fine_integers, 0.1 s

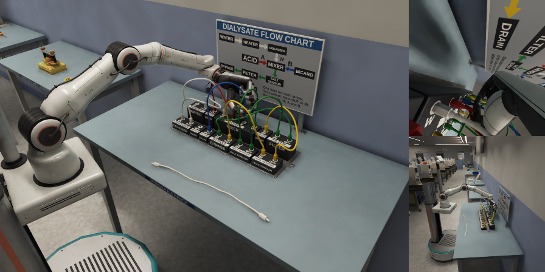R 787 -163 122, -40 -80 -44, 90 -44 -3, 0, tips 25 56 154, 27 73 157, 10 64 89, -15 61 80, -31 59 72. Base. Camera 0 -1036 836, 45 68 -57, 82 -58 -5
78748,-16255,12173,19300,12279,-12214,0,2454,5644,15417,2695,7303,15658,956,6358,8874,-1462,6062,7957,-3111,5927,7222,0,0,0

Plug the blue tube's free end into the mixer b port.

78756,-16143,11492,19287,12269,-12257,0,2687,7359,14519,3029,5596,14563,954,6361,8866,-1460,6072,7944,-3023,5887,7261,6,9,1
